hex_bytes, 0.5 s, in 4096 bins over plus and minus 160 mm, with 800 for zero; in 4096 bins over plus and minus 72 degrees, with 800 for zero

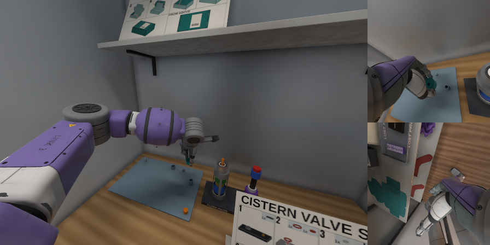R 121 691 -107, -75 12 65, 22 97 6, 96, tips 15 -12 123, 21 106 124, 4 106 125, -13 107 122. L 28 358 473, 0 100 0, 16 0 -99, 29, tips 15 -25 124, 24 -68 125, 6 -69 125, -10 -41 58. Base. Head 35 20. Camera 1368, 0 34 94, 100 0 0

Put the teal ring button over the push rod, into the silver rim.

800800800800800800000800800800800800800800800800800800800C68A0557C80280F90DDA3800800800800800800800800800800800800800800800800800
